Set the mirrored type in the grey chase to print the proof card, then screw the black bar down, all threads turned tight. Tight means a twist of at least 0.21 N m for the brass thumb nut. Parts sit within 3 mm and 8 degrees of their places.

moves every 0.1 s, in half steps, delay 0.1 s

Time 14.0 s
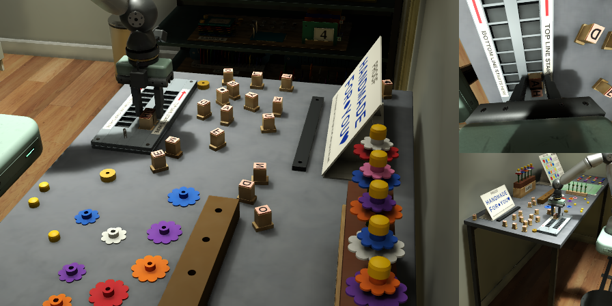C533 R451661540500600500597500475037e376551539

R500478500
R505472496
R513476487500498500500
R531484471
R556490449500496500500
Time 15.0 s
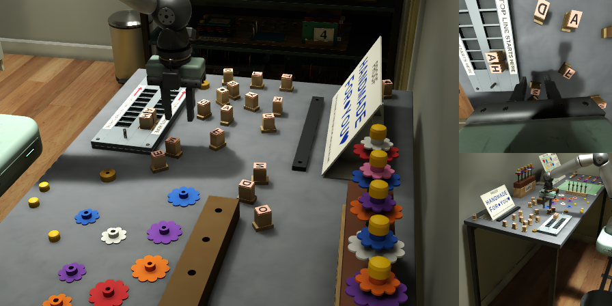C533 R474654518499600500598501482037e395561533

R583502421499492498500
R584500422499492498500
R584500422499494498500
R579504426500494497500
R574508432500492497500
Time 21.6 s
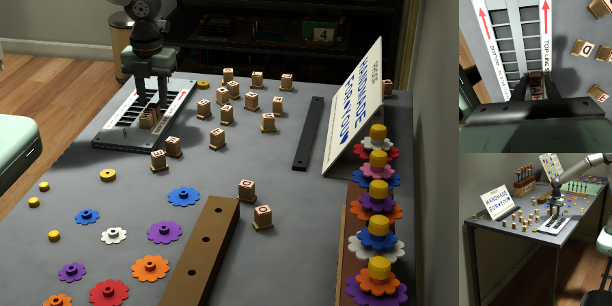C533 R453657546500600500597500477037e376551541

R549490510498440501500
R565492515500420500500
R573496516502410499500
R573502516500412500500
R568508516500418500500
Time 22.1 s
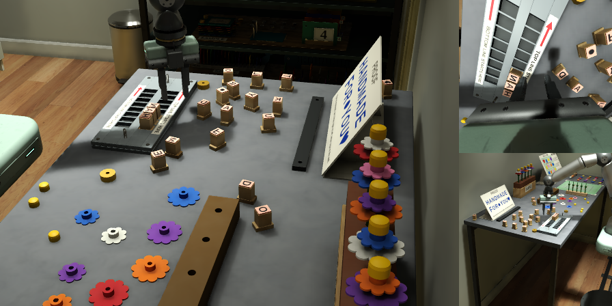C533 R470654549500600500590500543037e390558541

R555512513500432500500
R539514508502452499500
R521512504502472499500
R510506503
R503504500499498498500
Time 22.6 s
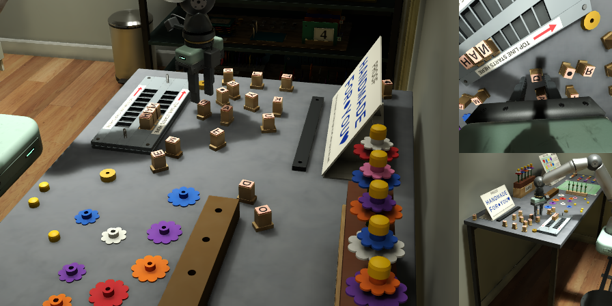C533 R481657552500600500560500580037e398563540

hold
R498500501500500500500
hold
R500500500
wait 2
R500520500
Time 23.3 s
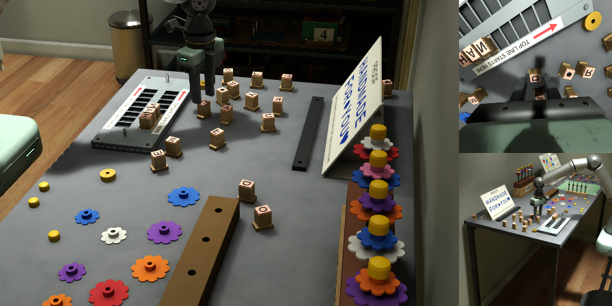C533 R481657552500600500560500580037e398563540

R500536500
R500528500
R500510500500500500463
hold
hold
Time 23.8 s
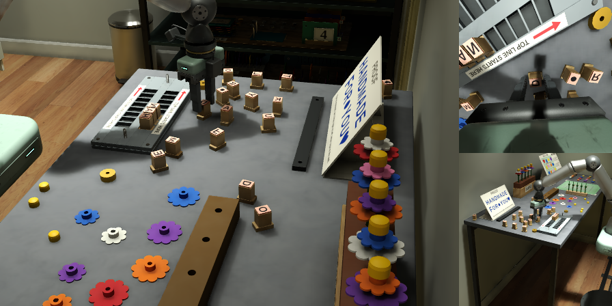C533 R481663552500600500560500580023e400565540

hold
R500496500
R500482500
R498466501500502500500
R492452499500510500500
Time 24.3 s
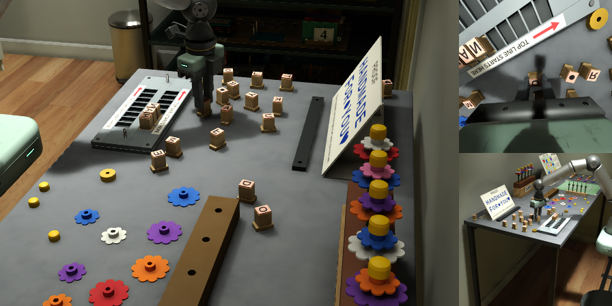C533 R481659552500600500560500580023e399563540

R482446499500522500500
R462450499500546500500
R444462500500570500500
R433478499500586500500
R430492498501590502500
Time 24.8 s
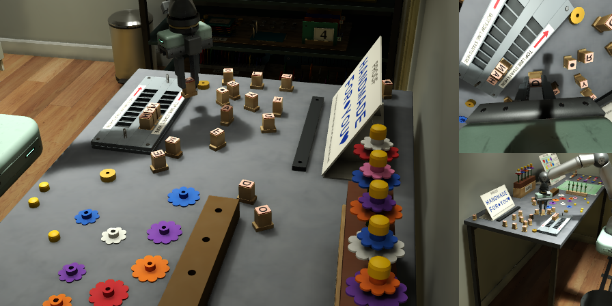C533 R469647552501600500592499540023e385555541

R435502497500586503500
R440506498498576501500
R456510499500556500500
R472510499500538500500
R486508498500520500500
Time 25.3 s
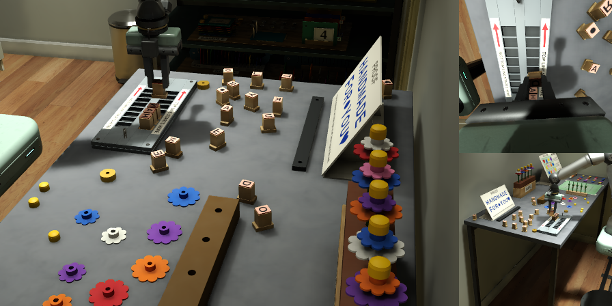C533 R456649551500600500598500481023e375551541

R496504501500506500500
hold
R500500500
hold
hold
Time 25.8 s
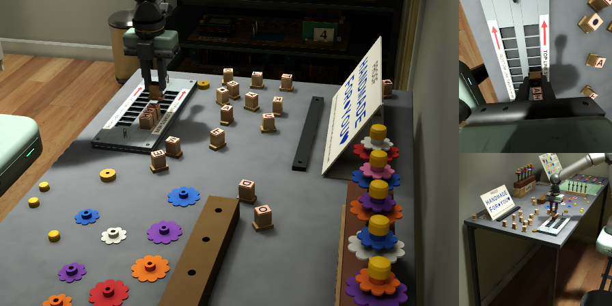C533 R454650551500600500597500476023e374551541

hold
R500518500
R501534502
R501538502
R500534500
R500526500
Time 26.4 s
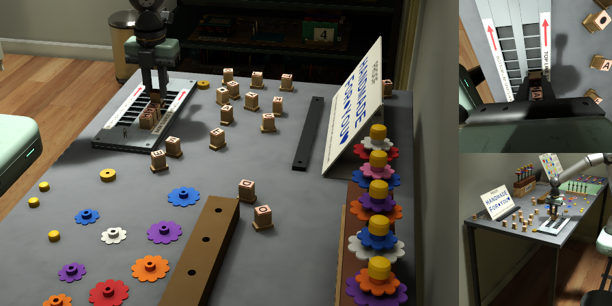C533 R455656551500600500597500476023e377552542

R500520500
R500514500
R500508500
hold
hold
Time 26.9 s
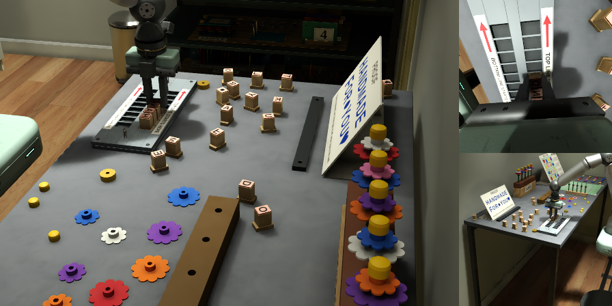C533 R455660551500600500597500476023e379553543

R500502500500500500514
hold
hold
hold
R500492500
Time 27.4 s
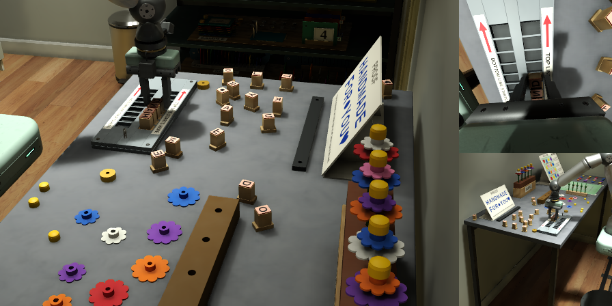C533 R455661551500600500597500476037e379553543

R500478500
R501472494500502500500
R505476484
R514484459500506500500
R520490428500512500500
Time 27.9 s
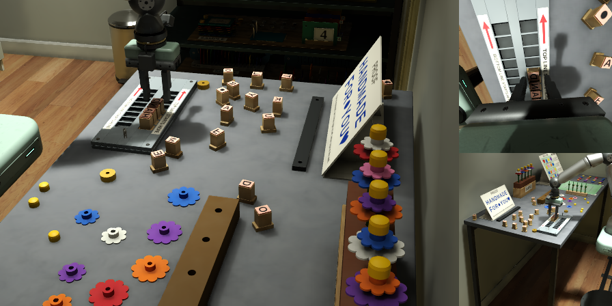C533 R456655547500600500596500473037e377552541

R526494404500514500500
R531496393500516500500
R530502396500516500500
R530508401500514500500
R524512420500512500500
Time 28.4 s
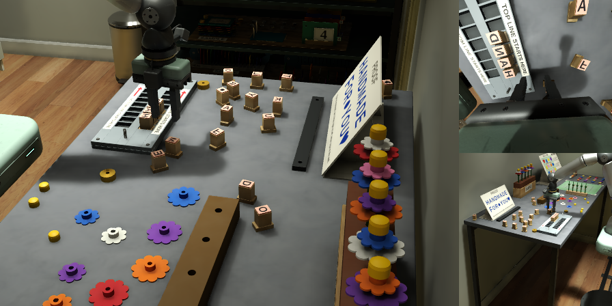C533 R464655519500600500592500460037e385555535

R516514445500508500500
R508512468
R505506486499502498500
R500502497
hold
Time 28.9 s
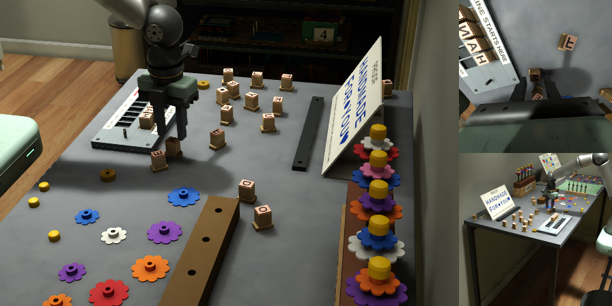C533 R466657511500600500590500456037e389557533

hold
hold
hold
R500520500
R500536500
R500528500
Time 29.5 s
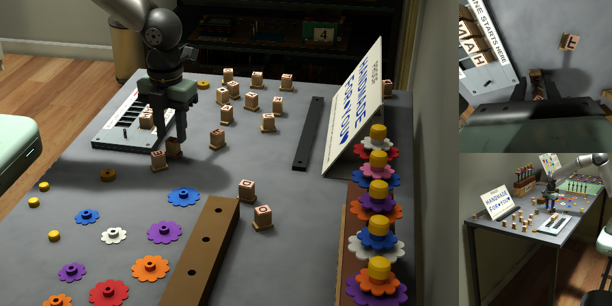C533 R466661511500600500590500456037e390557533

R500512500
hold
hold
R500500500500500500463
hold
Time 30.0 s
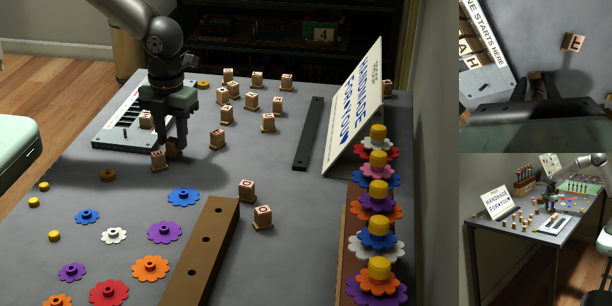C533 R466663511500600500590500456037e391558533

hold
hold
R500496500
R500482500
R500466503
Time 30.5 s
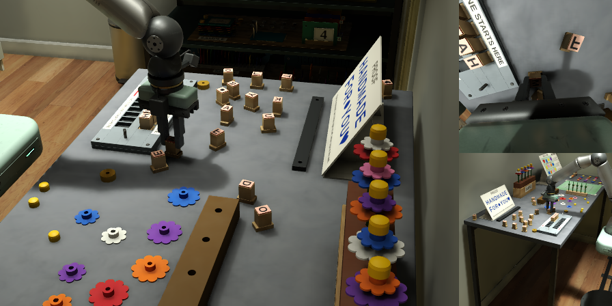C533 R466662511500600500590500456023e391558533

R496452511500498500500
R496444524500496500500
R490450549500494500500
R485462575500490503500
R479478590500488503500
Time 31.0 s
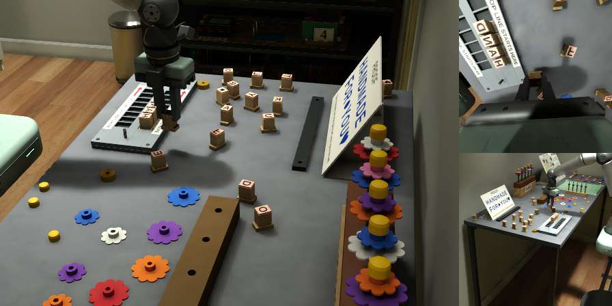C533 R464649519501600500591500459023e384554534

R479492594500488500500
R479498597500488500500
R479500597500488500500
R480504589500488500500
R482508578503490500500
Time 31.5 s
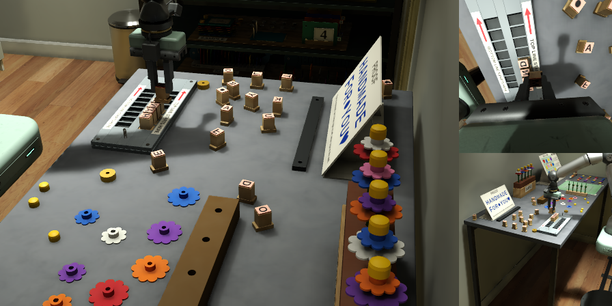C533 R458647548500600499596500472023e376551541

R487510558503494500500
R492510539500496500500
R496508518
R499504506500498500500
R500502500
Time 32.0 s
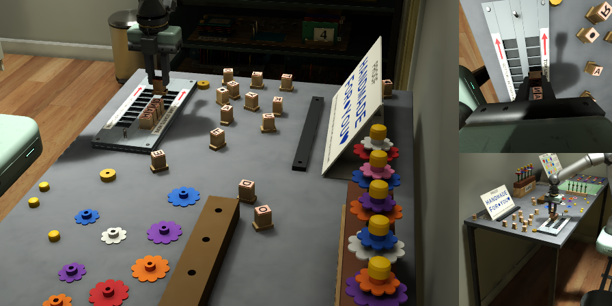C533 R456649557500600500597500475023e376551543

hold
hold
hold
R500516500
R500532500
R500538500
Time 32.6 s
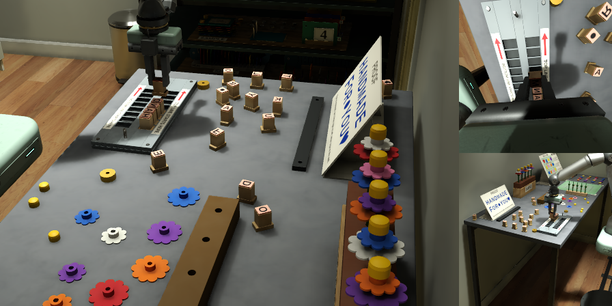C533 R456652557500600500597500476023e377552544

R500534500
R500528500
R500522500
R500514500
hold
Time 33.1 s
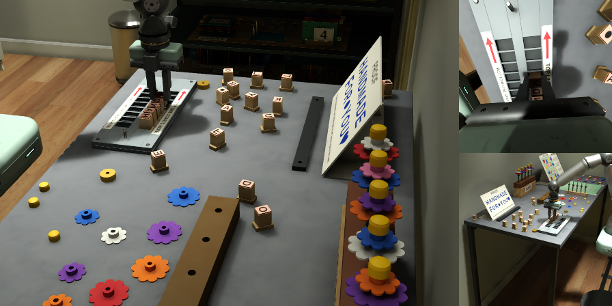C533 R456660557500600500597500476023e380553545

R500502500
hold
hold
R500500500500500500514
hold
hold
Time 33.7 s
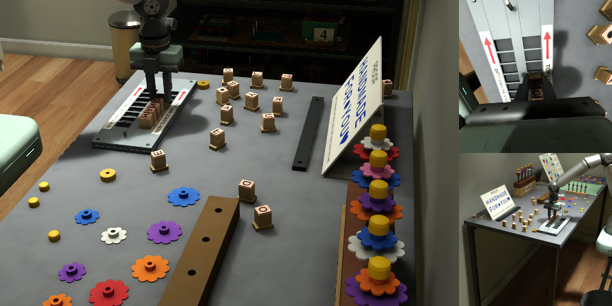C533 R456660557500600500597500476037e380553545

hold
R500494500
R500480500
R504472499500494500500
R516476495500484500500
R540484487500460500500
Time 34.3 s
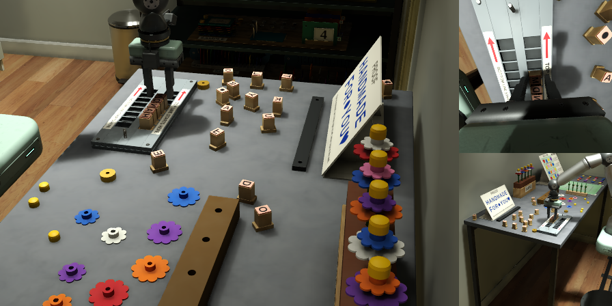C533 R457656557500600500598500479037e379553544

R568490477500428500500
R591494470500408500500
R601498467500396500500
R600502466500396500500
R592508469500402500500
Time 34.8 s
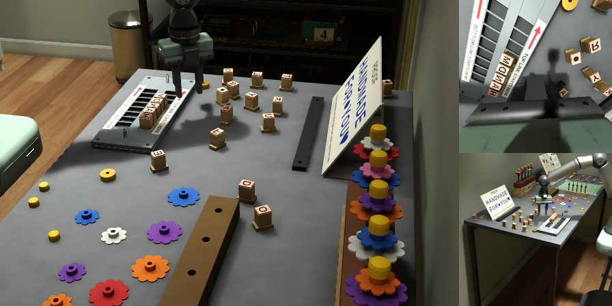C533 R479654550500600500584500554037e397563540

R576512474500420500500
R552514482502444499500
R530512490500466497500
R512506496499486498500
R504502499
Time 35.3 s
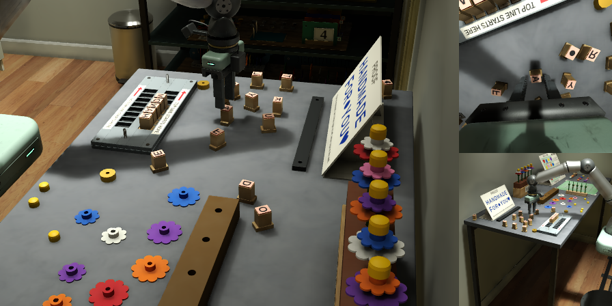C533 R494657544500600500543500590037e408571535

R500502500500500500500
hold
R500500500
hold
hold
R500520500
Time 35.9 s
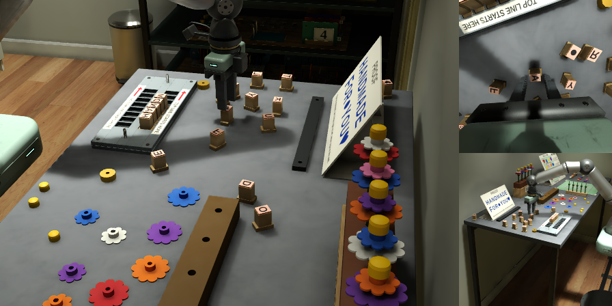C533 R494657544500600500542500591037e408571535

R500536500
R500528500
R500510500500500500463
hold
R500500500
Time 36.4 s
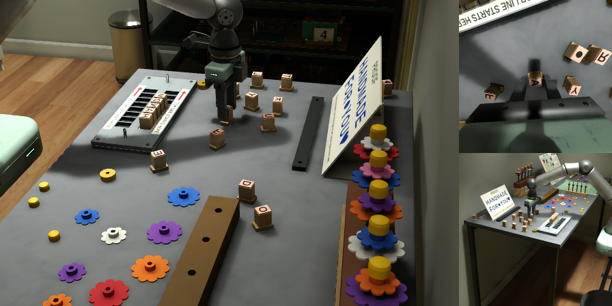C533 R494663544500600500542500591037e410573535

hold
R500498500
R500484500
R498466501
R489450506500510500500
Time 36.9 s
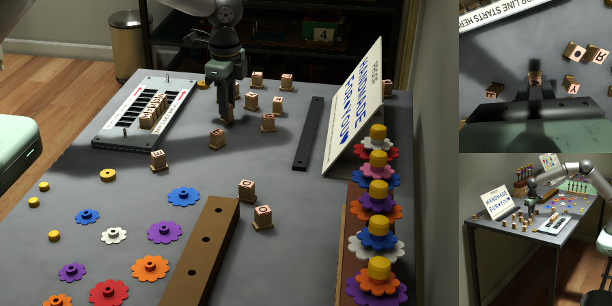C533 R494659545500600500542500591023e409571535

R477444513500526500500
R447450526500556500500
R422462540500584500500
R407476547500600500500
R402490550501606502500
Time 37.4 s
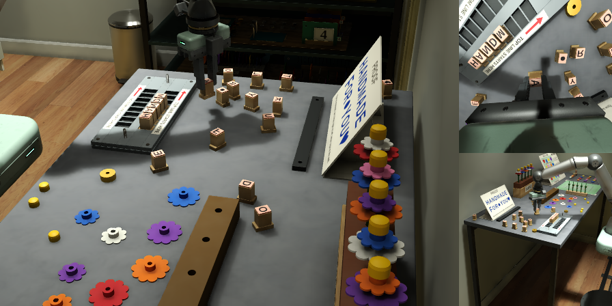C533 R481648551501600500581499559023e397562540

R407502547501600502500
R418508541498590501500
R438510531498568501500
R460510521501546502500
R482508509501524502500
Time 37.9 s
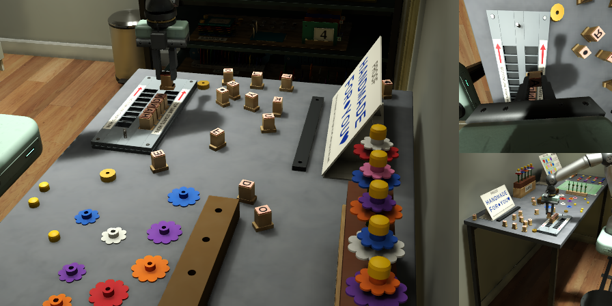C533 R458649563500600500598500479023e378553545

hold
R500500503
R498500501500500500500
R500500500
hold
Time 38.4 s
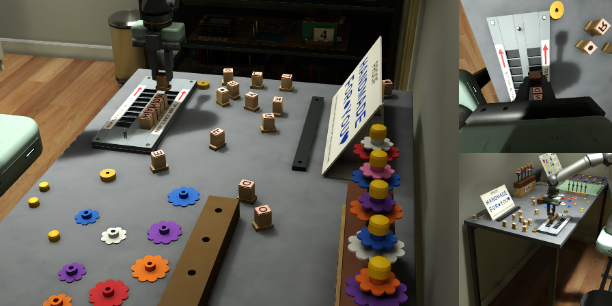C533 R457649563500600500597500475023e377552545

hold
hold
R500518500
R500534500
R501538502
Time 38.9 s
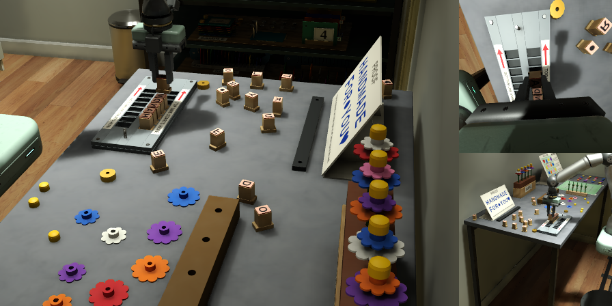C533 R457652563500600500597500476023e378553546

R498534501
R500528500
R500520500
R500514500
R500508500
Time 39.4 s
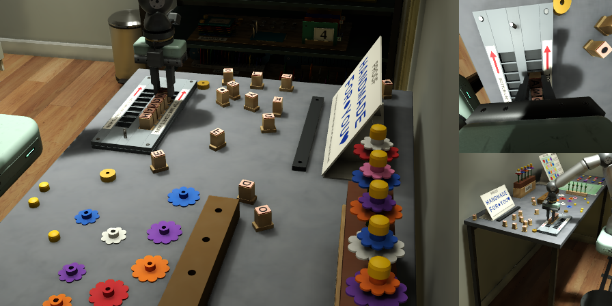C533 R457660563500600500597500476023e382555547

hold
hold
R500502500500500500514
hold
hold
hold
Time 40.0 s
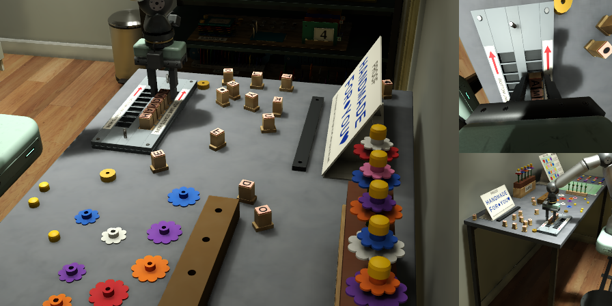C533 R457661563500600500597500476037e382555547

R500492500
R500478500
R504472495500494500500
R509476483500484500500
R523484457500462500500
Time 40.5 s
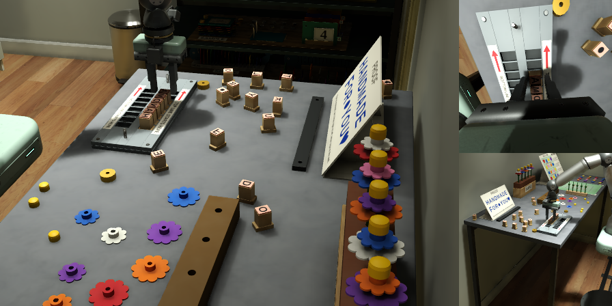C533 R458657563500600500597500477037e381554546

R537488423500432500500
R548494399500410500500
R555496392500398500500
R555500389500394500500
R556500386500394500500
